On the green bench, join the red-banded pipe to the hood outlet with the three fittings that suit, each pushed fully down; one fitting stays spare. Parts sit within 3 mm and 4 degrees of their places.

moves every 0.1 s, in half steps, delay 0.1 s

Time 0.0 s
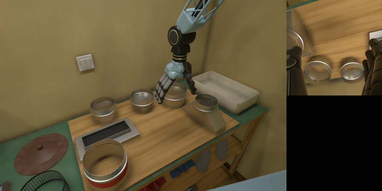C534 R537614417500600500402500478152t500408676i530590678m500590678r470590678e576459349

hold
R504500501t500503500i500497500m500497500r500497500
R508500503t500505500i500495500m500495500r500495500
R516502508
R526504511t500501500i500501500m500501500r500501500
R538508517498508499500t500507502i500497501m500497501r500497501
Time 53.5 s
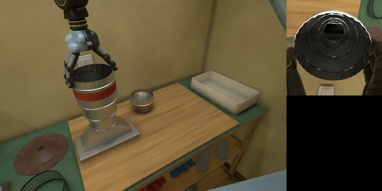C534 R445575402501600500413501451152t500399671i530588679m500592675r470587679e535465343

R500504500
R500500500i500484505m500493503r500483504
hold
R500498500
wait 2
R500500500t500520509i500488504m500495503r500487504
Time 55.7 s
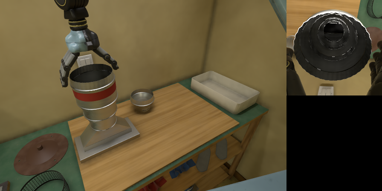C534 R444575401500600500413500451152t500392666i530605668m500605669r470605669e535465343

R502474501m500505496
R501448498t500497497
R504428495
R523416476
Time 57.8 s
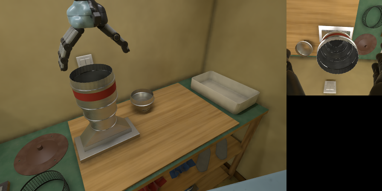C534 R458552387500600500413500451152t500387662i530611665m500610664r470610665e550449325

done
